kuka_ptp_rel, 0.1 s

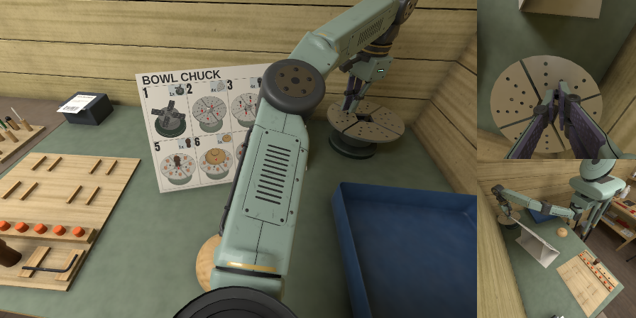R joints 10 112 97 42 70 102 -157, 785 -352 992, 0 0 -100, 97 24 0, 5. Torso joints 598. Base. Head -2 45. Camera 237 -3 1330, 71 -2 -71, -3 -100 0

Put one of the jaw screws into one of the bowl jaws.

PTP_REL {A1 -0.19, A2 -0.11, A3 -0.01, A4 0.41, A5 0.01, A6 -0.22, A7 -0.19}
GRIP(0.0)
